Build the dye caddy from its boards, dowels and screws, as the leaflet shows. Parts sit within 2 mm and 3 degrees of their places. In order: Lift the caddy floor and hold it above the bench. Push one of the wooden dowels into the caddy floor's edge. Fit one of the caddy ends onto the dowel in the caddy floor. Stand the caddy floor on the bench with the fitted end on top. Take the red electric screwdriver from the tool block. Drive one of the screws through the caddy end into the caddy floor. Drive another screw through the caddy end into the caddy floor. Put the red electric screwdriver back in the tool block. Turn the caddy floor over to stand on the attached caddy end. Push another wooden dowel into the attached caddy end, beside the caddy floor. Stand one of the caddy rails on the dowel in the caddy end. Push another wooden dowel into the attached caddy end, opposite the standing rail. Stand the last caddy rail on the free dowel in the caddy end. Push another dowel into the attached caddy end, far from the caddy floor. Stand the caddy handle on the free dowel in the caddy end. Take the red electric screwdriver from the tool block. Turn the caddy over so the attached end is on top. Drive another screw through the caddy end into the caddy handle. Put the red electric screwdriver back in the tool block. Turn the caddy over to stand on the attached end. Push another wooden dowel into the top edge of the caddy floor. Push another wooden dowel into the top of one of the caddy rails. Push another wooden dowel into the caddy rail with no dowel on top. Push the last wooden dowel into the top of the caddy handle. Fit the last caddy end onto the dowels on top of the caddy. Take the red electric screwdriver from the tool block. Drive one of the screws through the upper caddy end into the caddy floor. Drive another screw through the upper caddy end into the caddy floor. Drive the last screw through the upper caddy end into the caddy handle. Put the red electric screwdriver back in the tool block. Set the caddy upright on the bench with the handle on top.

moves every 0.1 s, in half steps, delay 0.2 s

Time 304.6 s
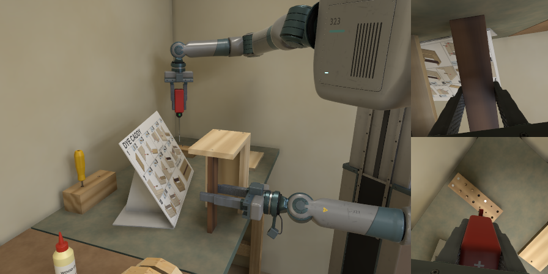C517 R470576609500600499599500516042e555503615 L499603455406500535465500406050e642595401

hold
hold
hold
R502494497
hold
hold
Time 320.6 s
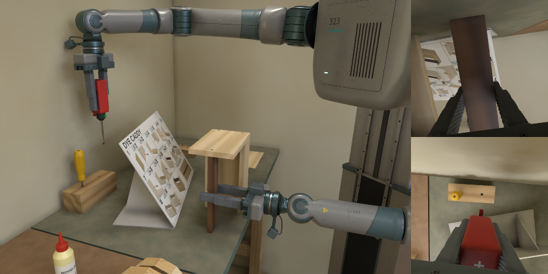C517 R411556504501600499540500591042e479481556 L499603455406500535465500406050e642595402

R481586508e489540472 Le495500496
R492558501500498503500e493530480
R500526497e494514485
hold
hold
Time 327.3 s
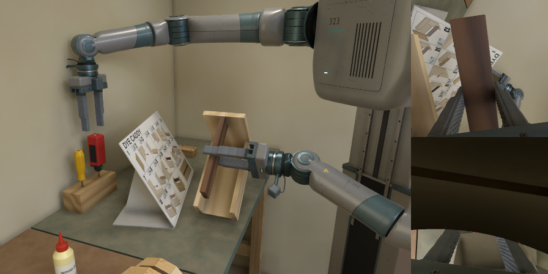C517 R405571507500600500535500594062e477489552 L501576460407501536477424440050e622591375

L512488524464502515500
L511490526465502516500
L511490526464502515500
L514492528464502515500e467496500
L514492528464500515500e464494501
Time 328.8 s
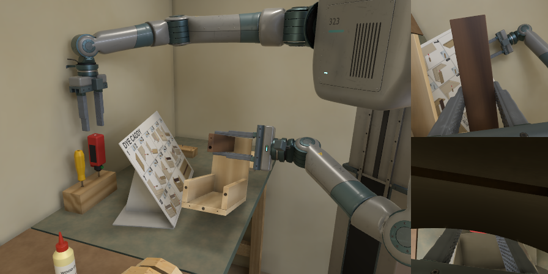C517 R405571507500600500535500594062e477489552 L507574478406502535511406533050e602587376

L512496527457502518500
L511498526457502518500
L512502524457502518500
L512508524457502518500
L512514521454500518500
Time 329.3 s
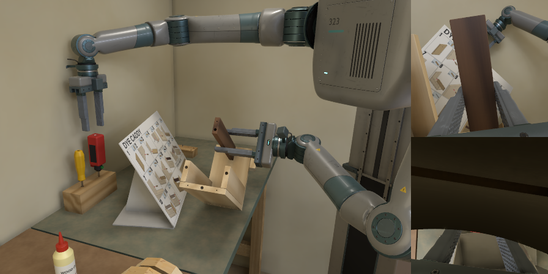C517 R405571507500600500535500594062e477489552 L510574484406501535521423560050e595586379

L512520521454500518500
L511526518452500517500e472490511
L510532517454502518500
L508540513451502518500
L506546512451502518500
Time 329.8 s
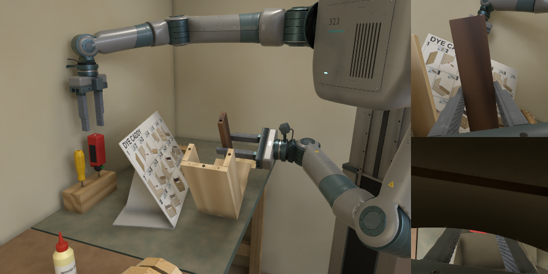C517 R405571507500600500535500594062e477489552 L511579489406501535529450582050e591585382

L507546510451500518500
L507548510454500518500
L507544508458500516500
L506542505463500512500e486496509
L504534501473500510500e488496506
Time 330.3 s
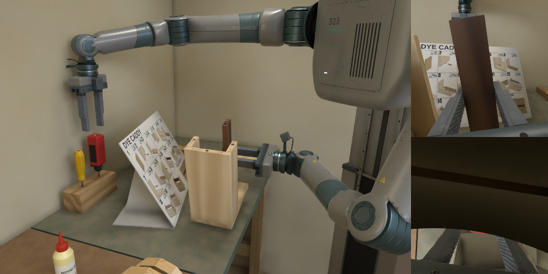C517 R405571507500600500535500594062e477489552 L512590492406500535534484593050e588584384

L504528501482500507500e491498506
L503522500
L503512500
L503504500
hold
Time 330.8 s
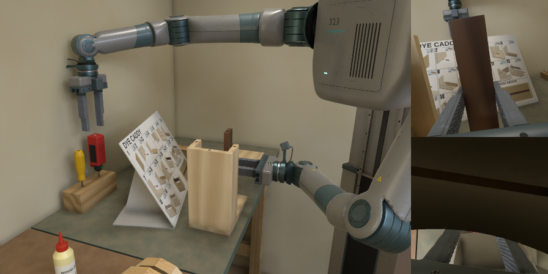C517 R405571507500600500535500594062e477489552 L513597492406501535535496594050e588584386

L503496500492500504500
hold
L503496500490500503500
hold
L503494500492500504500
hold
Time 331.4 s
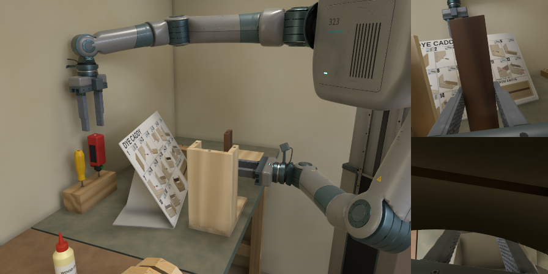C517 R405571507500600500535500594062e477490552 L513598492406502535534498594050e588584386

L504496498
L504498498
L504502498
L503502500
L503502500492500504500
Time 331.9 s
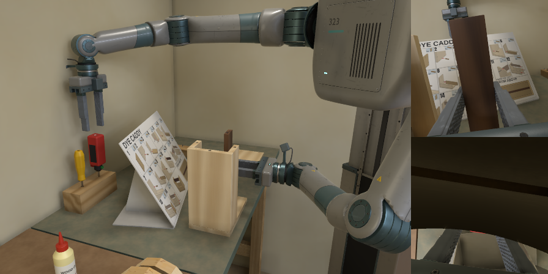C517 R405571507500600500535500594062e477489552 L513598492406501535534498594050e588584386

hold
L501502498
hold
L501502498
L503496500496500502500
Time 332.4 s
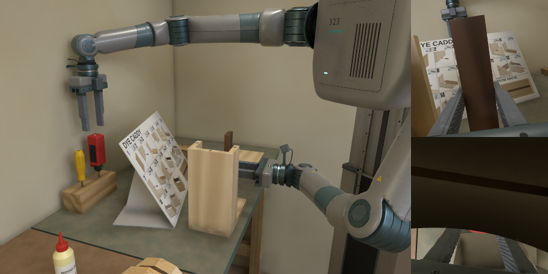C517 R405571507500600500535500594062e477490552 L513600492406501534534500594050e588585386

hold
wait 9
L503498500500500500526
hold
hold
hold
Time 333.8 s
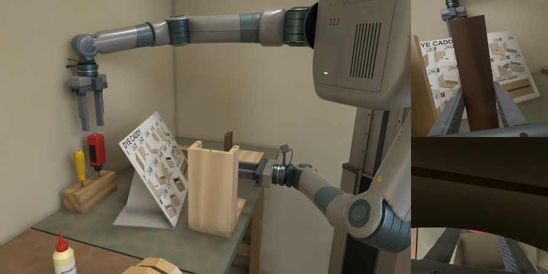C517 R405571507500600500535500594062e477490552 L513599492406501534534500594058e588585387

hold
hold
L511498496
L522498491501500498500
L541498486
L556498479
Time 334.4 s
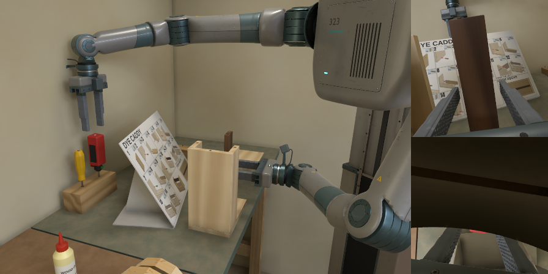C517 R405571507500600500535500594062e477490552 L513600492406501534534501594076e588585386

R503492500 L573498472
R503484500 L590498467e548510463
R503476500 L600498463e554510461
R504474498 L603496462e559508462
R504478498 L590496467500500503500e552506467
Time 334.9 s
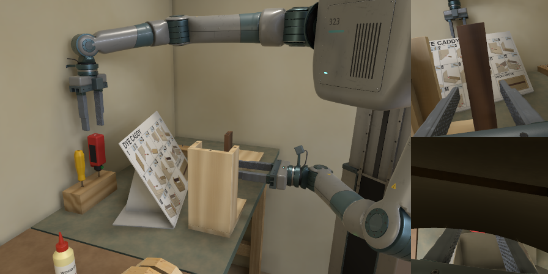C517 R405570507500600500535500594062e477489552 L525600488406502534534500594076e596587381

L568498476
L541498486
L519498494
hold
hold
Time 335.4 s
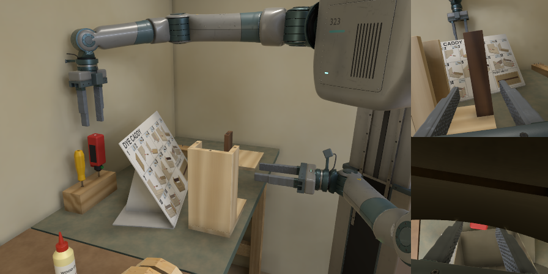C517 R405567507500600500535500594062e477488552 L543599481406501535535500594076e606588374

hold
hold
hold
B497499500
B488495500
B474489500
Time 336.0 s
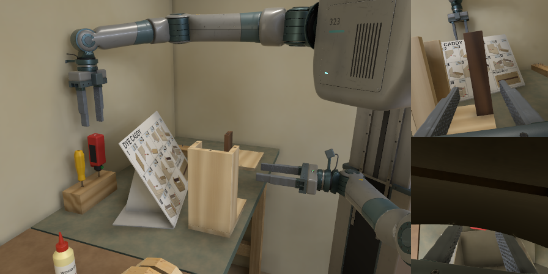C517 R405567507500600500535500594062e477488552 L543599481406501534534500594076e607588374

L508498503 B461483500
B451479499
B444477499
B442476500
B444476500
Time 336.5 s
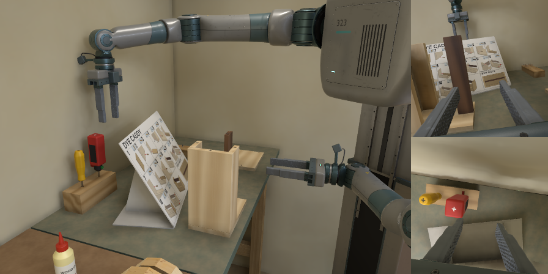C517 R417567523500600500535500594062e488488565 L556599496406501535535500594076e617588387

B450478500
R499500494 B459482500
B470488500
B483493499
hold
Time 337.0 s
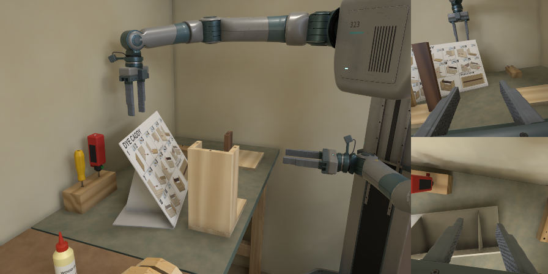C517 R435567545500600499535501594062e506488587 L574599518406501534534500594076e636588409

hold
hold
hold
hold
hold
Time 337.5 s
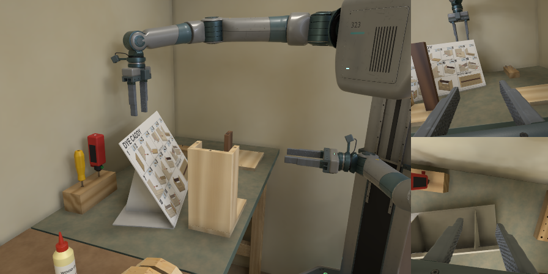C517 R436567546500600500535500594062e509488591 L575599519406501535535500594076e639588412

hold
hold
hold
hold
hold
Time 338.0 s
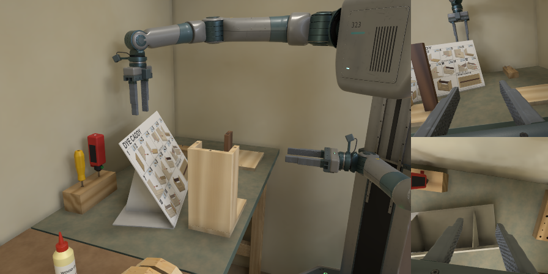C517 R437567547500600500535500594062e509488591 L575599520406501535535500594076e639588413

hold
R507484508500498500500
R509472522500494500500
R518458556500490500500
R529456592500484500460
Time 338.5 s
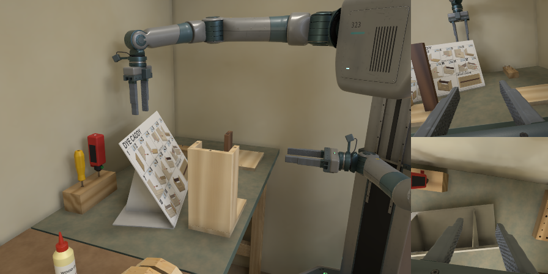C517 R437566547500600500535500594062e509488592 L575599520406501535535500594076e639588413

R537470620500482500460
R542492631500482500460
R542534631500484500488
R538568626500484500500
R538594623501484498500e544524561
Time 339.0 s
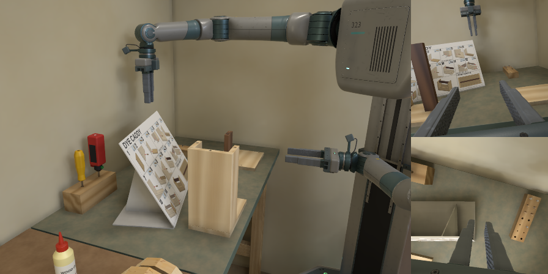C517 R443560569500600499523501597017e518486607 L575599520406501535535500594076e639588413

R537604620501484498500
R537608618502486501500
R538612613502486501500
R534620605502486501500
R529628592500486500500
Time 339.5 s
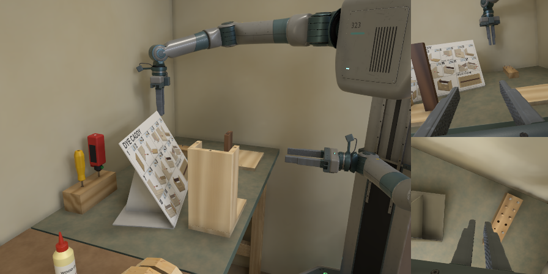C517 R451582596500600500512500599017e528491622 L575599520406501535535500594076e639588413

R521626568500488500500
R514616545502490501500
R509588524
R507560510
R505528504e491512486
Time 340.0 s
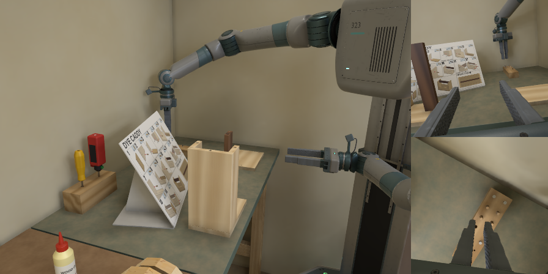C517 R456610613501600500502500600017e531501623 L575599520406501535535500594076e639588413

hold
hold
R502498497
hold
hold
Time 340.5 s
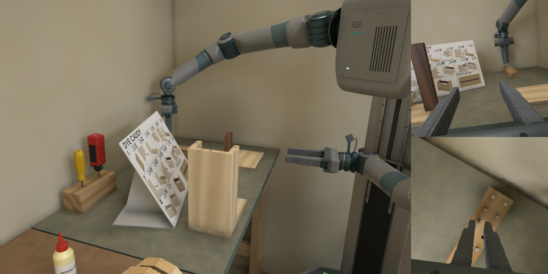C517 R456615614500600500502500600017e529504621 L575599520406501535535500594076e639588413

hold
R504506498
R504516498
R502526497
R501528498
R503526500
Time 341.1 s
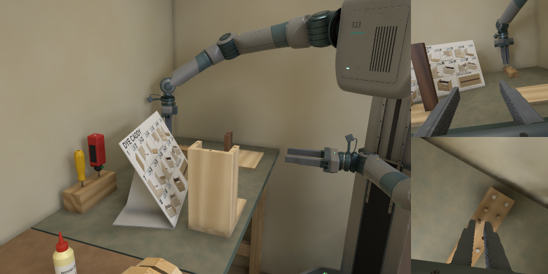C517 R456617614500600500502500600017e529505620 L575599520406501535535500594076e639588413

R503520500499500502500
R503510500
R503504500
hold
hold
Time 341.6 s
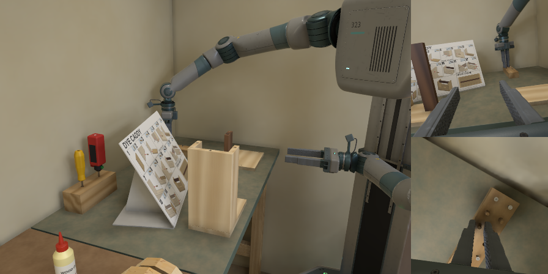C517 R456623614500600500502500600017e528508618 L575599520406501535535500594076e639588413

hold
R503496500500500500483
hold
hold
hold
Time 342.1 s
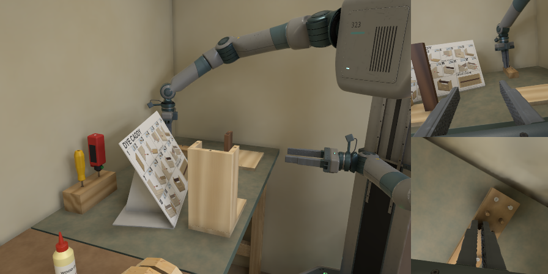C517 R456623614500600500502500600006e528508618 L575599520406501535535500594076e639588413

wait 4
R503480500
R504460498
R502430497
R506408489500498500500
R510394473500490500500
R518392449500482500500e522450531
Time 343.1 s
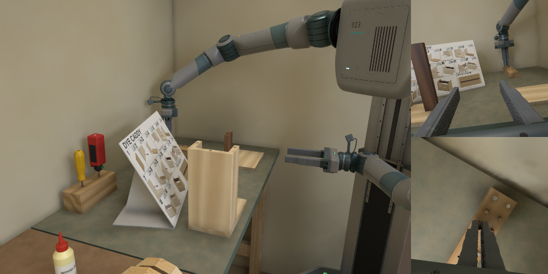C517 R456618614500600500502500600006e529505620 L575599520406501535535500594076e639588413

R528398416498474499500
R535406386500468497500
R543418365500466497500
R545428354501466498500
R547436350498468499500
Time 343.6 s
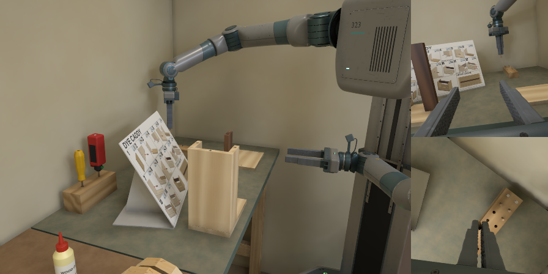C517 R460596601499600500488500599006e534495628 L575599520406501535535500594076e639588413

R547442348498470499500e467486468
R548446346498470499500e462484461
R548448346498472499500e452486447
R548450346498472499500e447490438
R549452344498472499500e444486431
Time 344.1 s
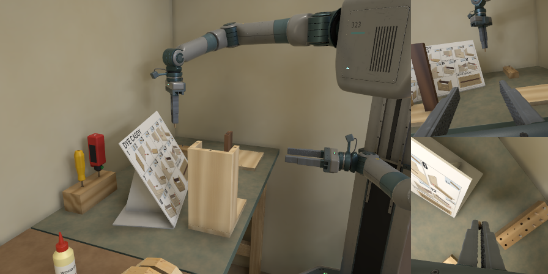C517 R469582568499600500464500593006e530492624 L575599520406501535535500594076e639588413

R549456344500472500500
R549456344500474500500
R549456344500474500500
R549456344498474499500e443484392
R547456343498472499500e445478384
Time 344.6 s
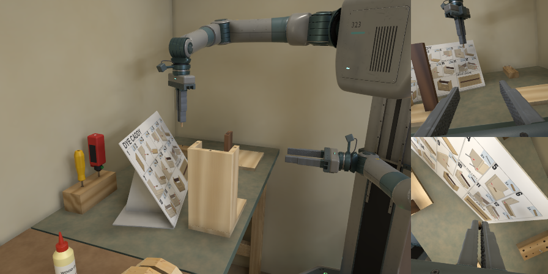C517 R479572534499600500445500584006e518489608 L575599520406501535535500594076e639588413

R549456344498472499500
R548454346500472500500
R548452346500472500500
R548452346500470500500
R548450346500470500500e478476356
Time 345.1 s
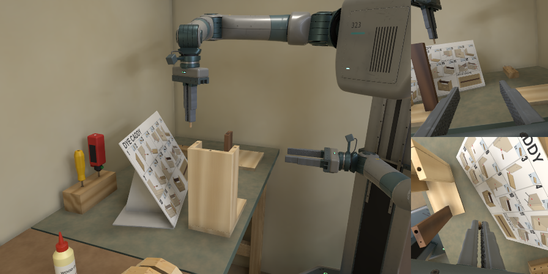C517 R489563500500600500429500571006e506485583 L575599520406501535535500594076e639588413

R549452347498468499500e487472350
R548454349497466500500e496472355
R544468361497464500500
R539484382499466502500
R528502416499474502500
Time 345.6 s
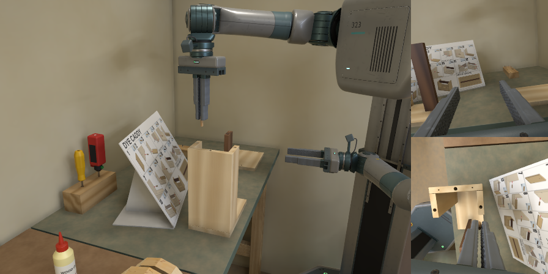C517 R498553466501600500415500552006e501479551 L575599520406501535535500594076e639588413

R518514449499482502500
R508514476
hold
hold
hold
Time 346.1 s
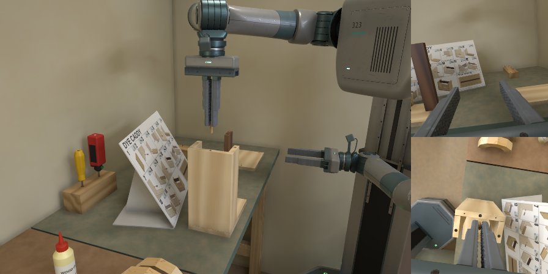C517 R504553448500600500406500535006e503480533 L575599520406501535535500594076e639588413

hold
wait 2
R503498502
R502498504
hold
hold
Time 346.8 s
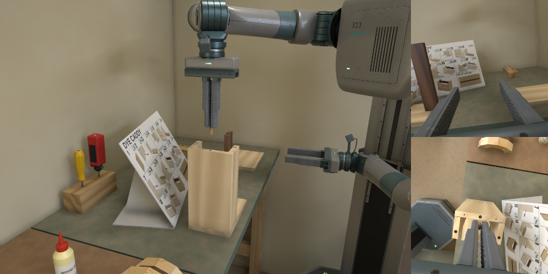C517 R504553448500600500406500535006e503480533 L575599520406501535535500594076e639588413

hold
R502512501
R502526501
R500536503
R500538503
R502538501
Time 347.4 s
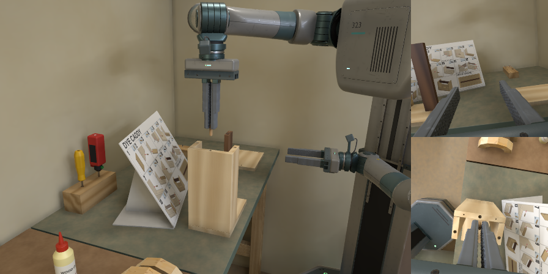C517 R504555449500600500406500535006e503482533 L575599520406501535535500594076e639588413

R503534500502500501500
R503528500
R503522500e501508496
R503518500
R502514501
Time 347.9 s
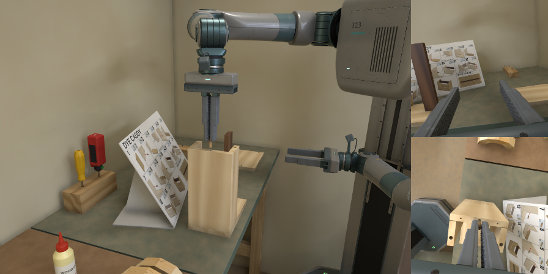C517 R503563449500600500406500535006e502486533 L575599520406501535535500594076e639588413

hold
hold
R503504502
hold
hold
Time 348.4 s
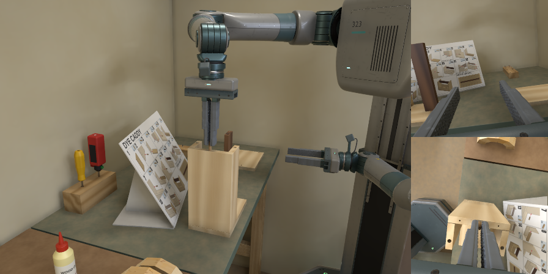C517 R503566449499600500406499535006e503487533 L575599520406501535535500594076e639588413

R503512502
R503518502
R503514502
R503506502501500498511
R503504502
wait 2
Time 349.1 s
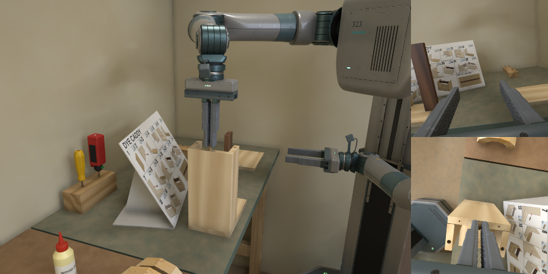C517 R503567449500600501406499535017e503488532 L576599520406501535535500594076e639588413

R504494501
R504486501
R503478500497500500500
R501474498
R501474498
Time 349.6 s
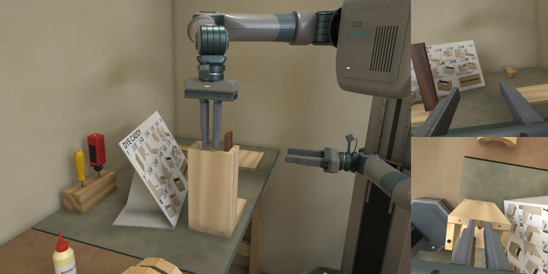C517 R504566449500600501406500535017e503488532 L575599520406501535535500594076e639588413

hold
R503490500
hold
R502498501500500500483
hold
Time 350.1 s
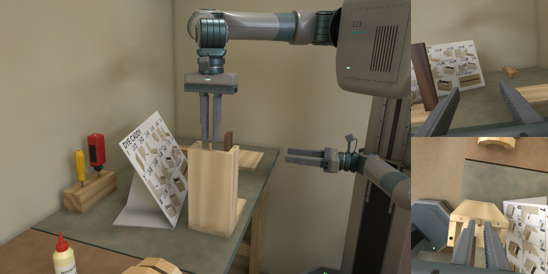C517 R503563449500600500406500535017e502486533 L575599520406501535535500594076e639588413

hold
hold
hold
R503506500
R503516500
R503526500
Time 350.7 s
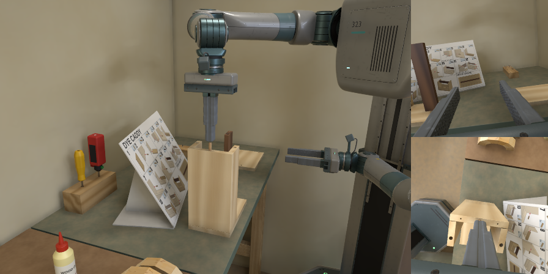C517 R503563449500600500406500535000e502486533 L575599520406501535535500594076e639588413

R502530501
R502540501
R502548501
R502552501
R503554502
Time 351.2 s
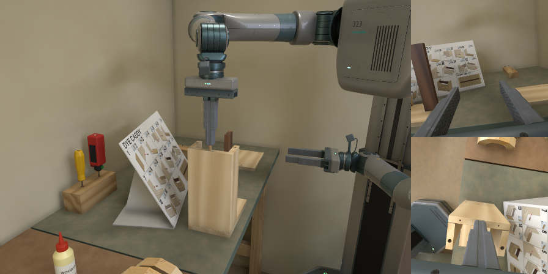C517 R503566449499600499406500535000e502488533 L576599520406501535535500594076e639588413

R503550502e501520496
hold
hold
hold
hold
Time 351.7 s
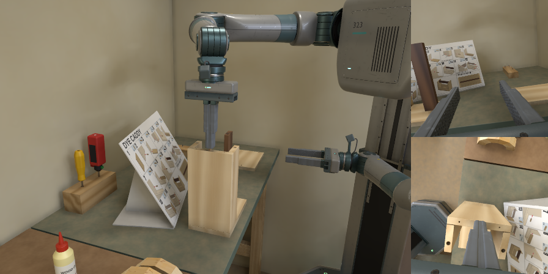C517 R503567448499600499406500535000e503489533 L576599520406501535535500594076e639588413

R503548502
R503552502
R503554502
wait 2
R504538505
R504520505
R502496504
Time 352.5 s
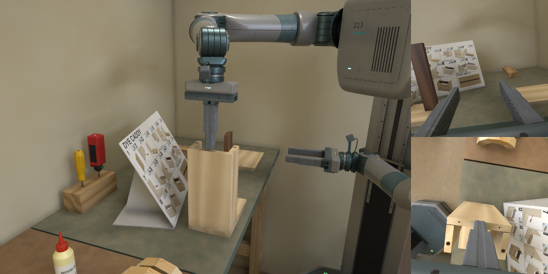C517 R503568448499600499406499535000e503489532 L576599520406501535535500594076e639588413

R503468502
R503440502
R505416504502500501500
R506414509
R502426517502502501500e501454508
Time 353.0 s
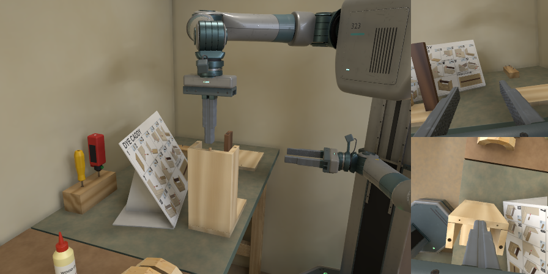C517 R503562448500600500406500535000e502487533 L575599520406501535535500594076e639589413

R493448540500512500500
R482472567500522500500
R473502602500530500500
R469522629500534500500
R467538645500534500500e501520636
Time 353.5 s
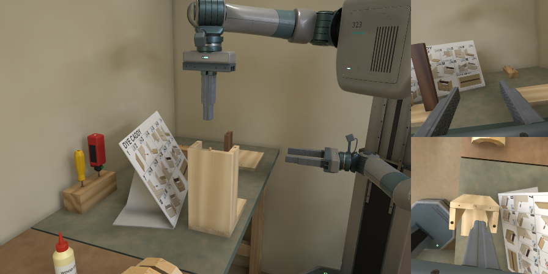C517 R501550457500600500410499543000e502478539 L575599520406501535535500594076e639588413

R465546651500532500517e509526642
R466550649501530498500e517526638
R464550648501528498500e525530634
R465550646501528498500e531528628
R464548648500526500500e539526624
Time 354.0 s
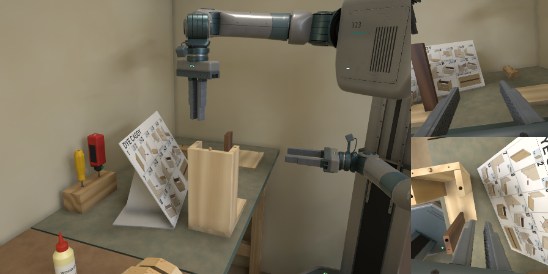C517 R493559488500600500423500563017e503482569 L575599520406501535535500594076e639588413

R464544648500526500500e547522625
R463544650502526501500e551522616
R463542650502526501500e556518609
R464544648502526501500
R463542650500524500500
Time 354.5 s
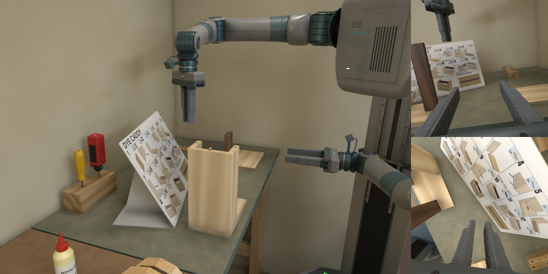C517 R485569521500600500437500578017e512488598 L575599520406501535535500594076e639588413

R463542650500524500500
R465542651502526501500
R466544649502526501500
R464544648502526501500e546508552
R464546648502526501500e540506543
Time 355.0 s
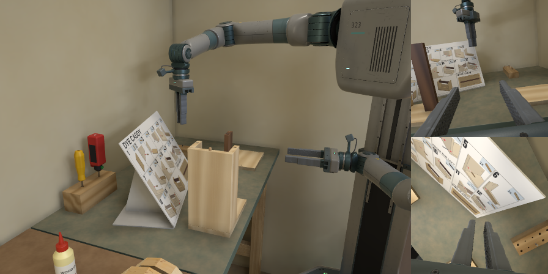C517 R476579554500600500453501588017e526491618 L575599520406501535535500594076e639588413

R463546647502528501500e535502536
R463550647502528501500
R464554645502528501500
R465558644502530501500
R467566640500532503500
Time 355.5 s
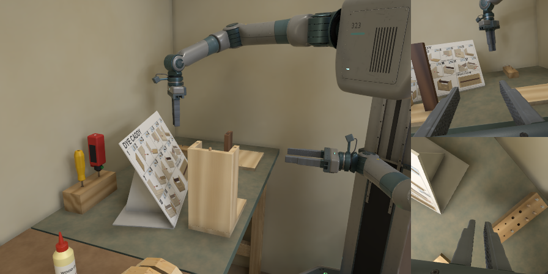C517 R467590587501600500472500596017e535493628 L575599520406501535535500594076e639589413

R469574632500534503500
R473582610500530503500
R479584582502526501500
R488570549502516501500
R495550524
